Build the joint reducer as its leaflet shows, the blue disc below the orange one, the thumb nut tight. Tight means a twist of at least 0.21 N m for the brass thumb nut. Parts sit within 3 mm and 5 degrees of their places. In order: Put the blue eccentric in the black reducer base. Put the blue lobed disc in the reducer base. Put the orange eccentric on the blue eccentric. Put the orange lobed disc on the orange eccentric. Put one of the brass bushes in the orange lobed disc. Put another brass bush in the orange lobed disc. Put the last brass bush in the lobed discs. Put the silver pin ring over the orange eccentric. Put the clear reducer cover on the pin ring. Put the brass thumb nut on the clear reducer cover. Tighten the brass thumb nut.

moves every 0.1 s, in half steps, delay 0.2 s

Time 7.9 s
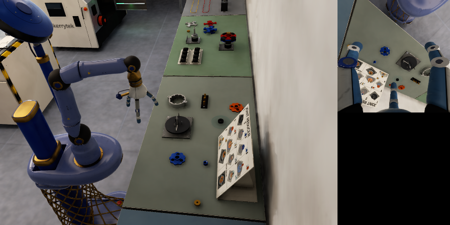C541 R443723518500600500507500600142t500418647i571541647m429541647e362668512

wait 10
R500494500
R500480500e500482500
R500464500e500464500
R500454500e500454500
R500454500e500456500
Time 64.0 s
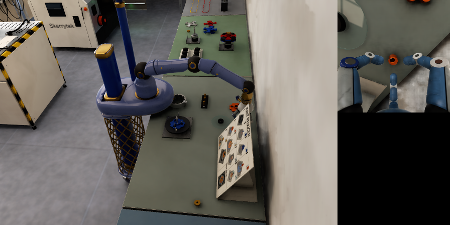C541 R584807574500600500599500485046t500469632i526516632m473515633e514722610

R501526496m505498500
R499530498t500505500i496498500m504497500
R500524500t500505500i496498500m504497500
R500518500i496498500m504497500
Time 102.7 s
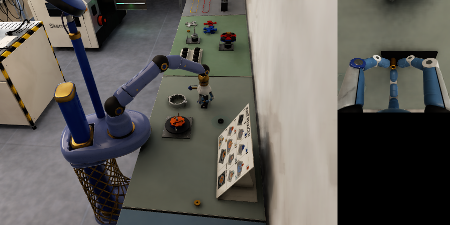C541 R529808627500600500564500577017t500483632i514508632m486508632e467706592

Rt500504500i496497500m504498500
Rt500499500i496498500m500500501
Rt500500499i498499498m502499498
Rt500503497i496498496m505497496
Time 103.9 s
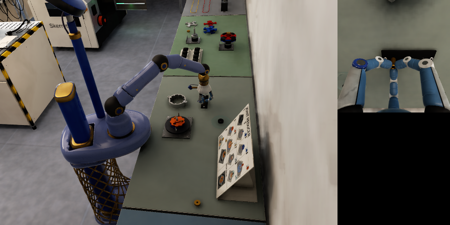C541 R529804627500600500564500577008t500487632i510505632m490506632e466703592

R487410487m505497497
R476408472t500504498i495497497m505497496
R456428452t500505497i494497496m506496495
R439454432
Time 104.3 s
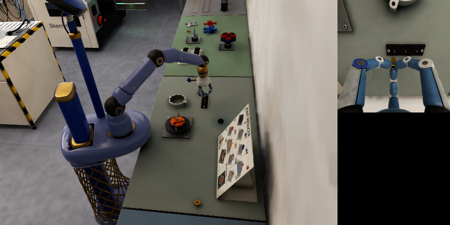C541 R526787625500600500564499577008t500487632i510505632m490506632e460692589

R429480421m506496496
R425494418
R423500416
R423500416
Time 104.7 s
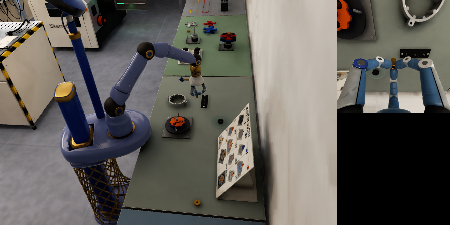C541 R512781609501600501564499577008t500487632i510505632m490506632e449676579

R423500416
R424500418
R424502418
R424504420
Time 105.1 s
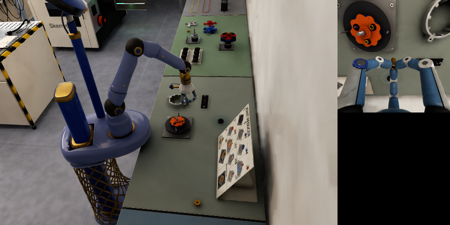C541 R496781592501600501564499577008t500487632i510505632m490506632e437666569

R426510420
R432520426
R453538448
R476552474
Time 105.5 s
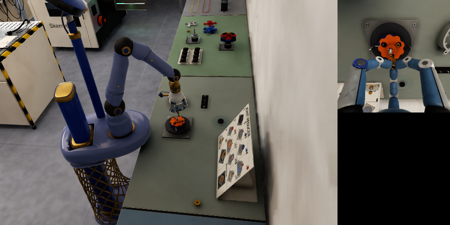C541 R481783576501600501564499577008t500487632i510505632m490506632e427660560

R493546492
R497532499
R499516498
Ri495496496
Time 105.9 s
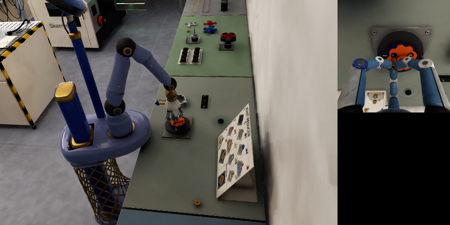C541 R478792573500600500564500577008t500487632i510505632m490506632e432662562

R500500500
hold
hold
hold
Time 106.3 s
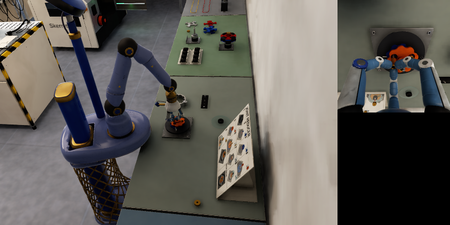C541 R478792573500600500564500577008t500487632i510505632m490505632e433662562

R500508500499500503500
R500518500
R500522500499500503500
R500518500
R500518500
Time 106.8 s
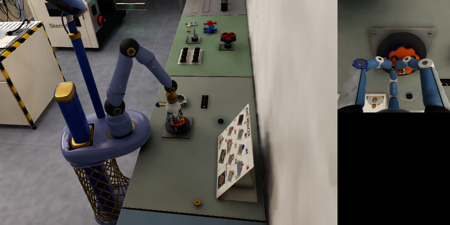C541 R478796572498600499564502577008t500487632i510505632m490505632e436664563

R500522500
R500522500
R500516500
R500508500
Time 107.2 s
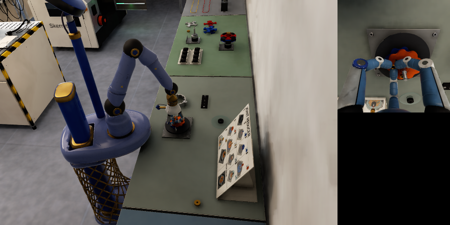C541 R478800572498600499564502577008t500487632i510505632m490505632e440666565

hold
hold
R500498500t500503498i496498498m504497498
R500496500t500501499i499499499m501499499
R500494500t500499500i501500500m499500500
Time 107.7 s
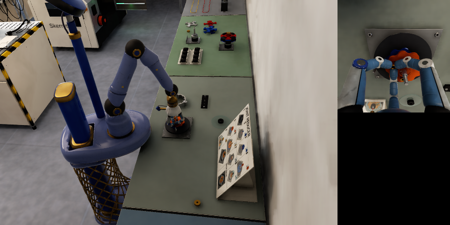C541 R478801572498600499564502577008t500487632i510505632m490506632e441667565

R500492500t500499500i501501500m499501500
R500486500t500498500i502501500m499501500
R500478500t500498500m498501500
R500466500t500494500i505503500m495503500
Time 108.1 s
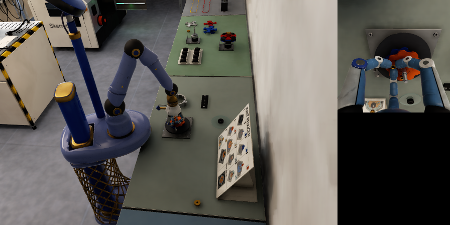C541 R478799572498600499564502577011t500486632i512506632m489507632e439666564

R501458502t500489501i510506500m490506500
R501452508t500485501i514509500m486508500
R501450521t500484505i516510506m484510506
R502462544t500484511i517510513m483510513
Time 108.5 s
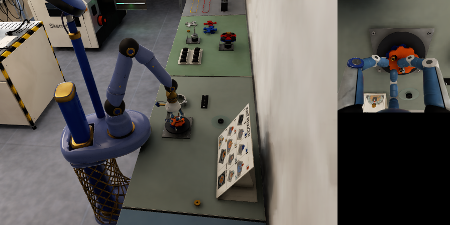C541 R478791573499600499564501577031t500475633i520511632m480511632e432662562

R504476562500498500500t500484512i514508512m486508512
R508490573500496500500t500483509i517510509m483509509
R506498574500494500500t500480504i516510504m484509504
R506502574t500480501i518510501m482510501
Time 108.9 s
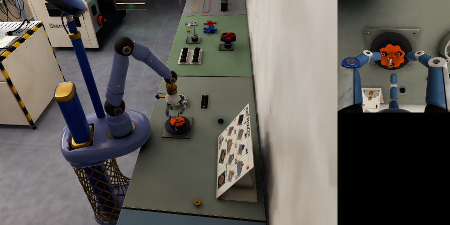C541 R479785585499600499563502578074t500455645i539522645m461522645e429662565

R506502574502496499500t500480500i517510500m483510500e510514537
R507504576502494499500t500481499i517509499m483510499
R507504576502494499500t500486500i515509500m485509500
R506502574502496499500t500491500
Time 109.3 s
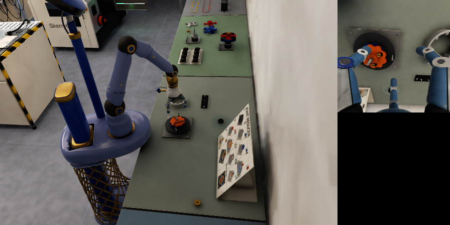C541 R480786601499600499560502580123t500430647i560534647m440534647e432665572

R506502574502496499500t500494500
R506504574502494499500
R506504574502494499500t500499500
R506506574501494497500
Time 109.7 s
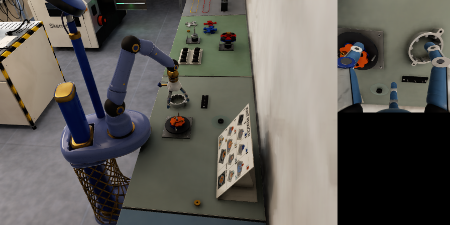C541 R482786616499600499557502582142t500419647i570540647m430540647e435669580

R506510572501496497500t500501500
R505518570502496499500
R505526564502496499500
R504534549
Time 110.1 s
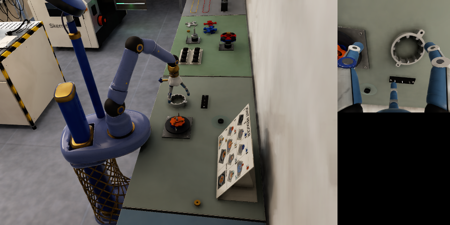C541 R483789632499600499554501584142t500420647i570540647m430540647e438674588

R503538535
R503536520
R502532512
R499522504
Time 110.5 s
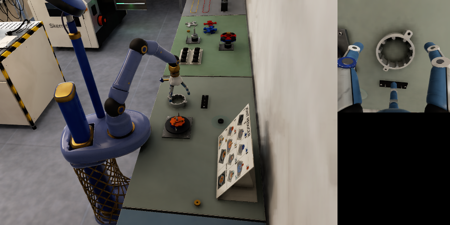C541 R484796640499600499553501585142t500420647i570540647m430540647e441681595

R499514503
hold
R500502500
hold
